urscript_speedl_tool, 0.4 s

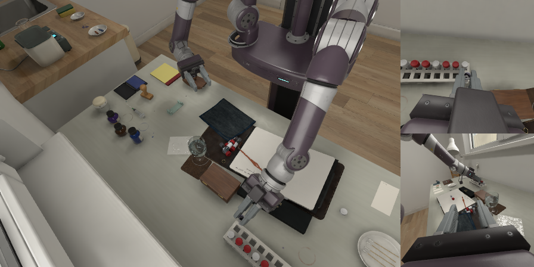R -74 581 635, 41 17 -90, -91 -1 -42, 46. L 26 668 178, -61 63 -49, -62 1 78, 15. Camera 768, -11 81 58, 99 14 0

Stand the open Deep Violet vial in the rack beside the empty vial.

speedl(in_tool([0.000, 0.000, 0.000, 0.00, 0.00, 0.00]), a=5) # right
rq_move(131) # right
speedl(in_tool([0.001, 0.000, 0.021, 0.00, 0.00, 0.00]), a=5) # left
rq_move(230) # left
